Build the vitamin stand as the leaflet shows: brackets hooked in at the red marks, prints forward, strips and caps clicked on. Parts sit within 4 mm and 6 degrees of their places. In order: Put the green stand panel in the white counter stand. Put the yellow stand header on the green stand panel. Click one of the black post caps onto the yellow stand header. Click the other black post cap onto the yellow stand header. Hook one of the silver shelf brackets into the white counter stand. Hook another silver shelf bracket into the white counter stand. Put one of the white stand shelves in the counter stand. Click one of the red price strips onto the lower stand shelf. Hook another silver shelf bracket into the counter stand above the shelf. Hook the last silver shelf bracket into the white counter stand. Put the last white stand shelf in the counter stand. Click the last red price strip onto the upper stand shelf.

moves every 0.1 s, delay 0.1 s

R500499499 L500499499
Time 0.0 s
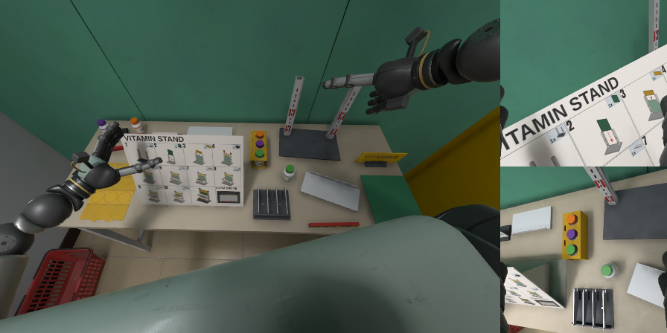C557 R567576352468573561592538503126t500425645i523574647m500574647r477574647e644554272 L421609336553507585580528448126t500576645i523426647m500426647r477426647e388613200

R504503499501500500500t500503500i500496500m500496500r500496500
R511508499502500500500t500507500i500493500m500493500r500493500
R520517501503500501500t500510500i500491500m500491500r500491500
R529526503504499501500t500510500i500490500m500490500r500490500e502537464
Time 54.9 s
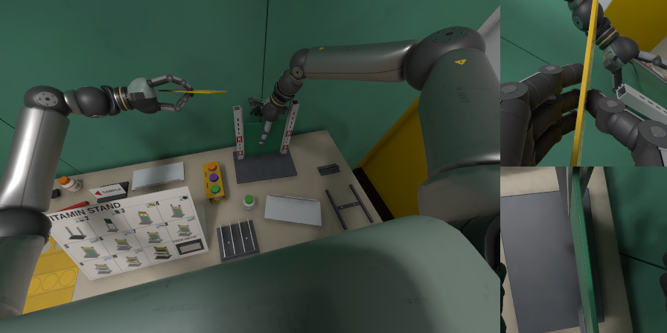C557 R509643389460592506488488599126t500424645i523575646m500574646r477575646e587546333 L460586369593512534508584447000t500508644i523493646m500493646r477494645e389596273

R501485499 L529460508488494506500
R500479498500500501500 L531457509488494506500e508467531
R502475498501500502500 L530458508488494507500e507458531
R506472498502499503500 L529457508488494506500e508450531
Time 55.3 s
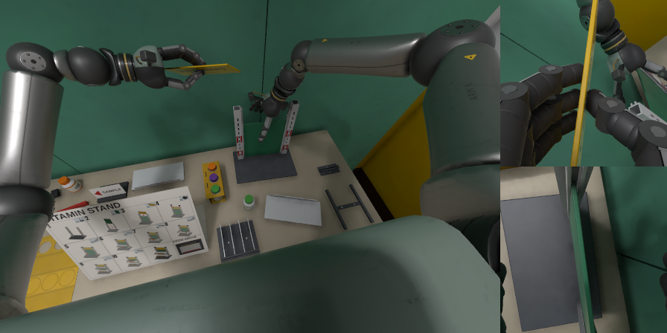C557 R509637389460591506488488599126t500424645i523575646m500574646r477575646e588543332 L470571373589525538506576435000t500508644i523493646m500493646r477494645e392587282

R513471497503497506500 L529459508487493506500e508442528
R523471496504495510500 L530461509487493505500e513440526
R531471495505494513500 L529477509487493505500e516450519
R534471495506494515500 L529499508487494505500e521467517
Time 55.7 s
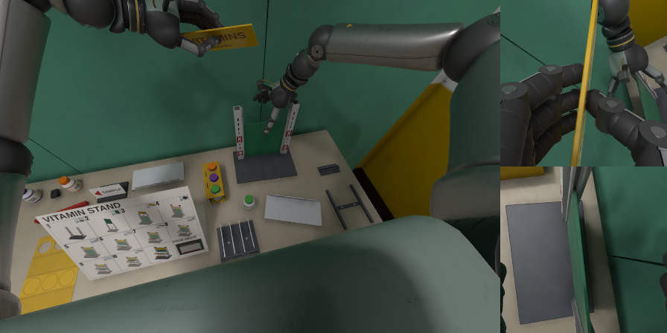C557 R515625389451587509485482597126t500424645i523575646m500574646r477575646e600540327 L483554378582541540507562422000t500508644i523493646m500493646r477494645e396564294

R534472495505493515500 L527521508487494504500e524486517
R532471496505493515500 L525534509487493504500e526498515
R531472496504494515500 L523540510487493504500
R531471496504494515500 L523541509486494503500
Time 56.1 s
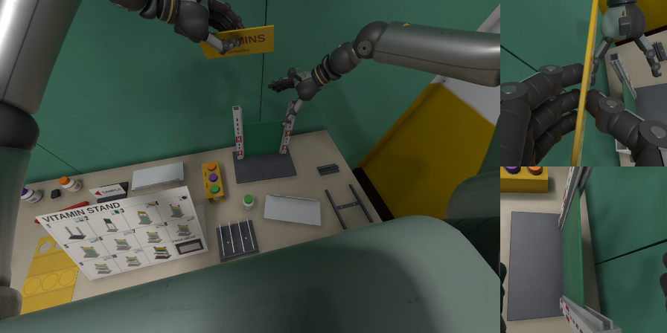C557 R530610388430571509481469593126t500424645i523575646m500574646r477575646e620542311 L496563383574556537512543411000t500508644i523493646m500493646r477494645e407556303

R531471496504493515500 L524540507486494503500
R531472495504493516500 L524541507487493503500
R532471495503493516500 L525541508487493503500
R531472496503494516500 L524540508487494502500
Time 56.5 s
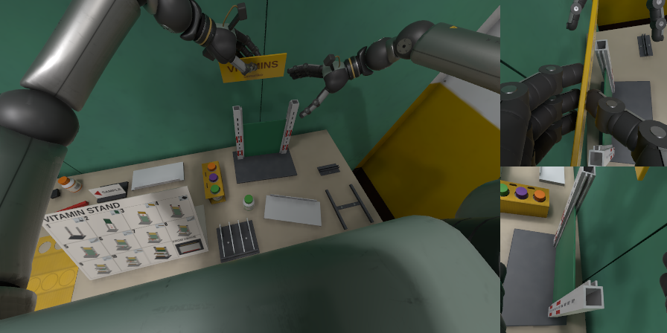C557 R543599386416554506480460590126t500424645i523575646m500574646r477575646e627544304 L506580387569566531518526405000t500508644i523493646m500493646r477494645e418557306

R526476497502495513500 L520534507489495501500
R518482497501496510500 L514525504492496501500
R508488497501497506500 L507513501495497501500
R502495497 L501504499
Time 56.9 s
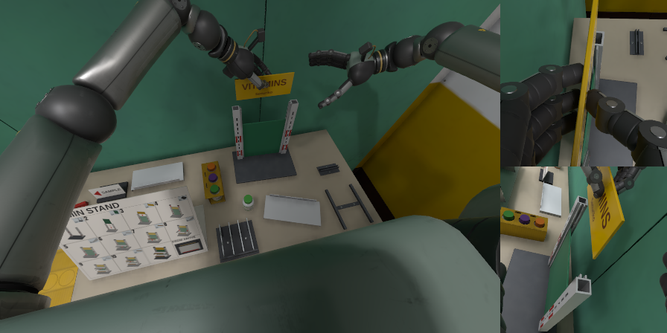C557 R554588386407536500482453587126t500424645i523575646m500574646r477575646e629546300 L515596390565572524525510404000t500508644i523493646m500493646r477494645e432557309

hold
hold
hold
hold
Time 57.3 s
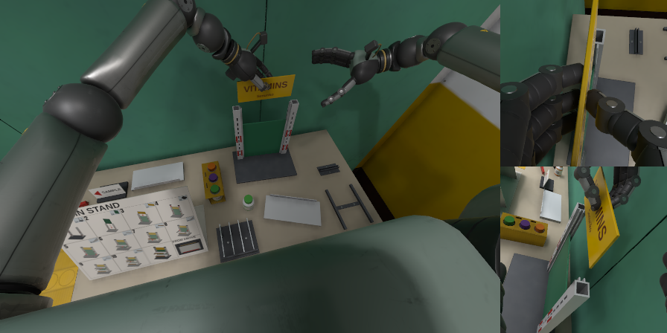C557 R555587385406534499482453586126t500424645i523575646m500574646r477575646e630547301 L516597391564573524526508404000t500508644i523493646m500493646r477494645e434557310

hold
L498499497
R498499498
hold
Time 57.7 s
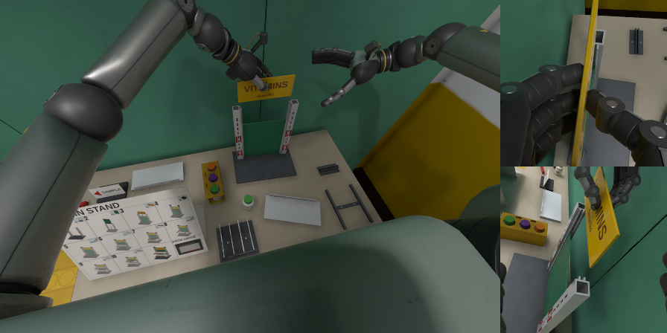C557 R555587386406534499482453586126t500424645i523575646m500574646r477575646e629547301 L515597391564573524526509404000t500508644i523493646m500493646r477494645e434557310

hold
hold
L501502499500501501500
L503506500499502503500
